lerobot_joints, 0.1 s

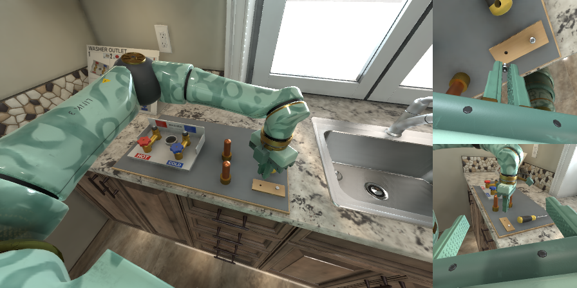R joints 3 40 40 125 -83 100 -91, 340 -294 266, 30 95 -7, 91 -27 31, 110. L joints 104 13 -101 94 -112 95 15, 452 9 89, 1 -1 -100, -59 -81 0, 9. Torso joints 345. Base. Camera 140 31 471, 67 27 -69, 38 -93 0
{"right_j1.pos": 3.0, "right_j2.pos": 39.9, "right_j3.pos": 39.8, "right_j4.pos": 124.6, "right_j5.pos": -82.7, "right_j6.pos": 100.4, "right_j7.pos": -90.6, "right_grip.pos": 100, "left_j1.pos": 103.8, "left_j2.pos": 13.1, "left_j3.pos": -101.3, "left_j4.pos": 93.8, "left_j5.pos": -112.5, "left_j6.pos": 95.1, "left_j7.pos": 14.6, "left_grip.pos": 9, "t1.pos": 344.6, "forward.pos": 0.0, "left.pos": 0.0, "turn_left.pos": 0.0}

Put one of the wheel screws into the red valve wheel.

{"right_j1.pos": 3.1, "right_j2.pos": 39.9, "right_j3.pos": 39.7, "right_j4.pos": 124.7, "right_j5.pos": -82.8, "right_j6.pos": 100.3, "right_j7.pos": -90.5, "right_grip.pos": 100, "left_j1.pos": 108.3, "left_j2.pos": 18.1, "left_j3.pos": -97.9, "left_j4.pos": 97.0, "left_j5.pos": -110.7, "left_j6.pos": 101.2, "left_j7.pos": 29.7, "left_grip.pos": 0, "t1.pos": 344.7, "forward.pos": 0.0, "left.pos": 0.0, "turn_left.pos": 0.0}
